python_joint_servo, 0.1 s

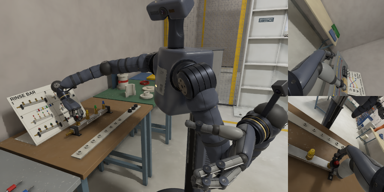R joints 80 39 -97 50 -58 97 55, 546 -319 90, -1 -3 -100, -71 70 -1, 24, tips 15 26 124, 25 65 126, 6 65 125, -10 43 56, -22 42 51. L joints -16 10 104 143 88 -85 85, 221 495 362, 95 -30 5, -29 -90 33, 96, tips 15 12 123, 21 -106 124, 4 -106 125, -13 -107 122, -28 -104 102. Torso joints 733. Base. Camera 385 766 575, -22 -92 -33, -97 25 -3
right.servo_j([1.402, 0.674, -1.701, 0.873, -1.017, 1.698, 0.952])
right.gripper.move(0.024)
right.move_thumb(0.015, 0.026, 0.124)
right.move_index(0.025, 0.065, 0.126)
right.move_middle(0.006, 0.065, 0.125)
right.move_ring(-0.010, 0.043, 0.056)
right.move_little(-0.022, 0.042, 0.051)
left.servo_j([-0.277, 0.171, 1.810, 2.494, 1.535, -1.483, 1.476])
left.gripper.move(0.096)
left.move_thumb(0.015, 0.012, 0.123)
left.move_index(0.021, -0.106, 0.124)
left.move_middle(0.004, -0.106, 0.125)
left.move_ring(-0.013, -0.107, 0.122)
left.move_little(-0.028, -0.104, 0.102)
torso.move(0.733)
base.move(0.000, 0.000, 0.000)

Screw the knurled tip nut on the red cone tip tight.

right.servo_j([1.374, 0.846, -1.652, 1.072, -0.943, 1.419, 1.371])
right.gripper.move(0.009)
right.move_thumb(0.016, 0.048, 0.118)
right.move_index(0.022, 0.053, 0.122)
right.move_middle(0.005, 0.056, 0.121)
right.move_ring(-0.010, 0.043, 0.055)
